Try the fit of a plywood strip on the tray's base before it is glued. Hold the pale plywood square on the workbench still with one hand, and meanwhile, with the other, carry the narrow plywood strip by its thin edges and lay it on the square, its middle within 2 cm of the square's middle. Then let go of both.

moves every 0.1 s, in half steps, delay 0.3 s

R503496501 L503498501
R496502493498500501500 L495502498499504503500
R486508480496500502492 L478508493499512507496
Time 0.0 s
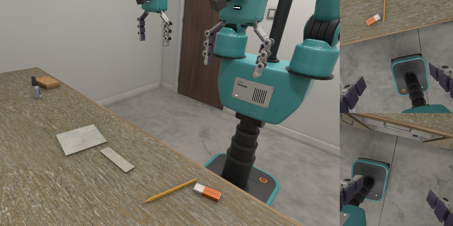C529 R484537452500600500426500567116e562429505 L535537374500600500426500567116e614434433

R469518466496500505500 L460518487498520514500
R458526452494500505475 L443528480497530520492
R449532443493500508500 L434534475494534523500
R447536440493500508482 L429538475495536525492
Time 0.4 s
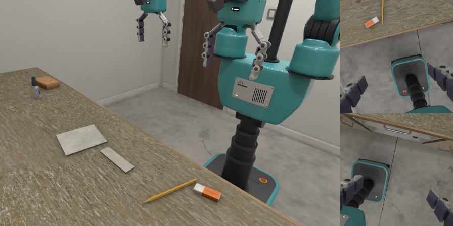C529 R481539449499600499426500567109e559429503 L532538373496600500430498571112e612435432

R448536441493500508500 L432538476496536527500
R449538440492500506478 L432538476496536527492
R450538442490500507500 L434540475494536528500
R449540443490500507477 L435542477493536526492
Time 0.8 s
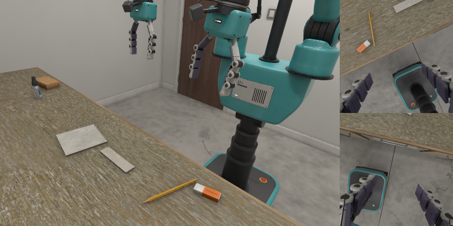C529 R471546438495600495426500567075e549433495 L519546368482598500448491585096e606439427

R449542443491500509500 L435542477495538525500
R450544442491500509478 L435544479495538525492
R453544443491500509500 L437546478495536525500
R453546443490500507480 L438548480495536525492
